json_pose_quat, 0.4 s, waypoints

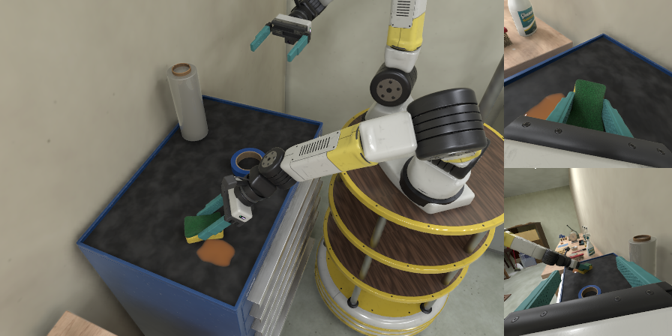R 451 -236 266, 71 69 -13, 70 -72 1, 110. L 742 135 31, 76 -7 -65, -9 -100 0, 53. Camera 713 698 819, -13 -67 -73, -97 24 -5
{"right": {"position": [0.451, -0.236, 0.266], "rotation": [0.245, -0.694, -0.286, -0.614], "gripper": 0.110}, "left": {"position": [0.742, 0.135, 0.031], "rotation": [0.019, 0.907, -0.043, 0.418], "gripper": 0.053}}

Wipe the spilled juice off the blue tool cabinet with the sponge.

{"right": {"position": [0.450, -0.236, 0.266], "rotation": [0.245, -0.693, -0.286, -0.614]}, "left": {"position": [0.745, 0.182, 0.022], "gripper": 0.051}}
